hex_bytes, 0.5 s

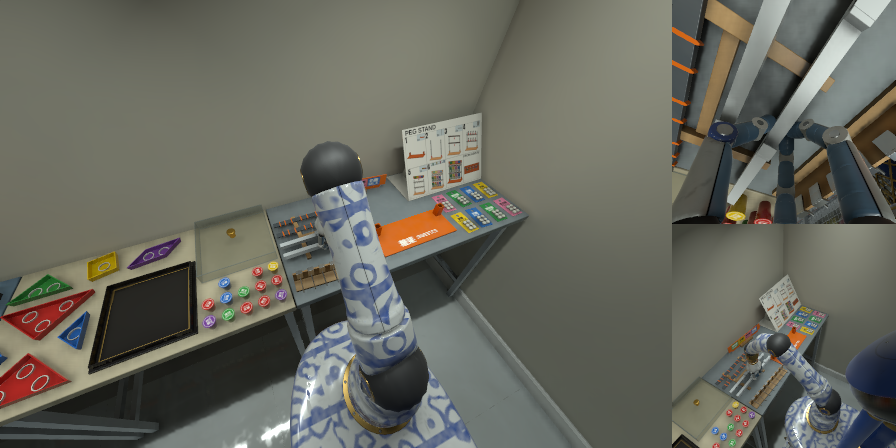R -26 709 540, 0 100 -1, 39 -1 -92, 10, tips 0 -19 146, 6 7 142, -7 7 142. Base. Head -22 48. Camera 738, 0 74 67, 100 0 0

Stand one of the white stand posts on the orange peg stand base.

9B77A159190F802688FFF800800800800800800800800800800800800800800
